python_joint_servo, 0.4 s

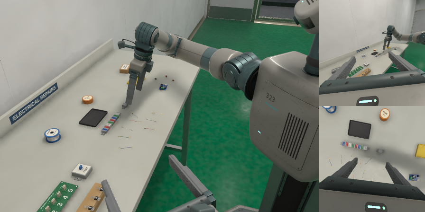R joints -12 81 40 136 90 -113 -98, 370 -512 94, 18 -14 -97, -68 -74 -2, 110. L joints 56 34 -28 105 -61 65 -33, 583 48 259, -3 -99 -10, -100 3 5, 128. Torso joints 593. Camera 726 395 657, -39 -75 -54, -89 46 0
right.servo_j([-0.218, 1.411, 0.698, 2.374, 1.566, -1.966, -1.713])
right.gripper.move(0.110)
left.servo_j([0.973, 0.590, -0.484, 1.830, -1.073, 1.129, -0.575])
left.gripper.move(0.128)
torso.move(0.593)

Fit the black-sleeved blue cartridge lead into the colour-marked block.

right.servo_j([-0.245, 1.413, 0.683, 2.357, 1.581, -1.968, -1.692])
left.servo_j([0.974, 0.590, -0.484, 1.829, -1.072, 1.130, -0.574])
